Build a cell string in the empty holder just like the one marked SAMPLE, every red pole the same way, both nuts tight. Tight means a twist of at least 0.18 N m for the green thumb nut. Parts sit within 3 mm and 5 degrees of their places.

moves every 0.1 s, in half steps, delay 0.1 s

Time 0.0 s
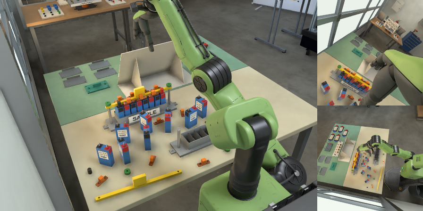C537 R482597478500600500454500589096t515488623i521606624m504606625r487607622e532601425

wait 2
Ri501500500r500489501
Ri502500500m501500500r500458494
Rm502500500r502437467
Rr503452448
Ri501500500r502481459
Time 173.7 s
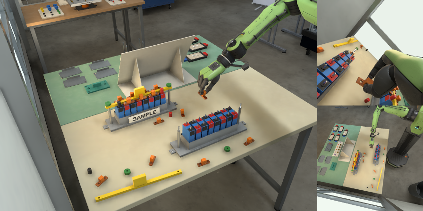C537 R540668503470595501418474449003t516534624i516558626m506546562r490543556e630584532

R502502498495536509500
R504500500497536508500
R504496502497536510500
R506496501495536511500
R508498503495536509500
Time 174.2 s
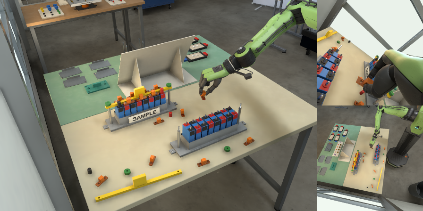C537 R541668503464593508408466481003t516534624i516558626m506546562r490543556e638595533

R511498505495536507500
R511498505495536507500
R510500503495536507500
R510500501494536505500
R508500503492536503500
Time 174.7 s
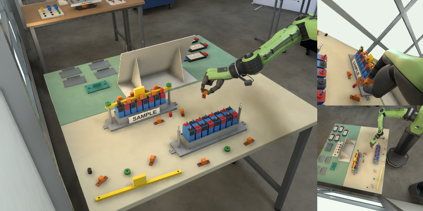C537 R543668505462591516410459514003t516534624i516558626m506546562r490543556e646613530

R505500506492538501500
R501500506492536499500
R499498506492536497500
R497496508489536495500
R497496508489536493500
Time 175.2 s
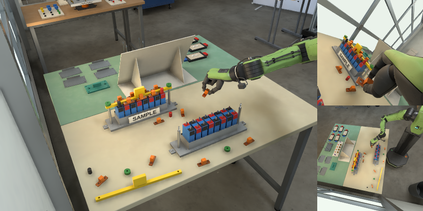C537 R545668506468593520420462547003t516534624i516558626m506546562r490543556e646635520

R495498507487534491500
R494498505487534491500
R494496505487532489500
R494496503485532489500
R494498503485532489500
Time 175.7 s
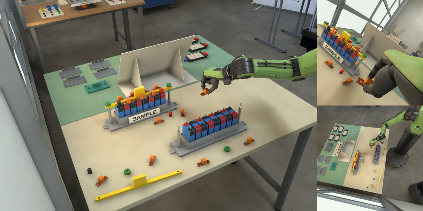C537 R544668507482597517437475574003t516534624i516558626m506546562r490543556e635648508

R496498504485532489500
R499496508485532489500
R499498510487532489500t501516495
R501498510489528491500
R503498510491522493500
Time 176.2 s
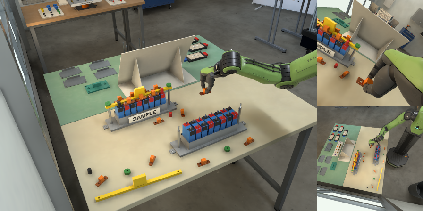C537 R543668508495600506461493592003t516534624i516558626m506546562r490543556e622650500

R503498506496512496500
hold
hold
R500500502
B499500500
B491500505
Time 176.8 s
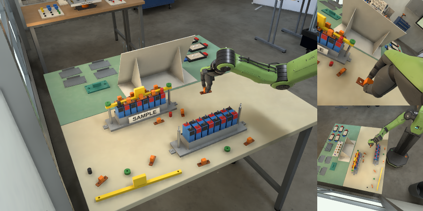C537 R544668509499600503470497595003t516534624i516558626m506546562r490543556e619649498

R502498500500500500500 B477500514
B462499524
B451499530
R506494497 B446498532
B447498532
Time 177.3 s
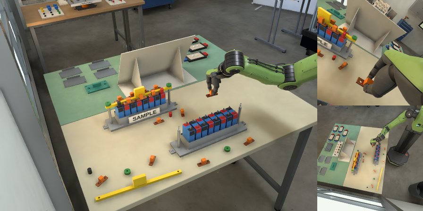C537 R552668503499600503464497593003t516534624i516558626m506546562r490543556e628649497

B454499528
B466499519
R498502500 B482500511
hold
hold
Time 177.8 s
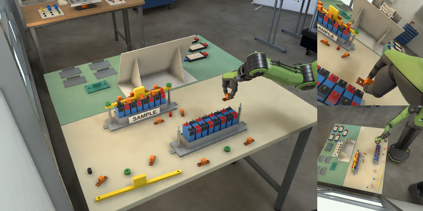C537 R566667495498600502456497590003t516534624i516558626m506546562r490543556e641649496

R494504499
hold
hold
hold
hold
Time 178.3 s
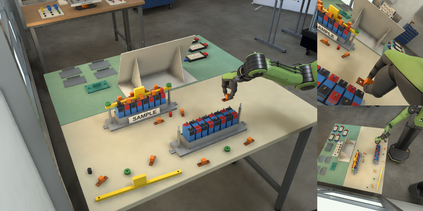C537 R565668495499600502456497590003t516534624i516558626m506546562r490543556e641649496

R498500500
hold
hold
R502512498
R500532496498500498500
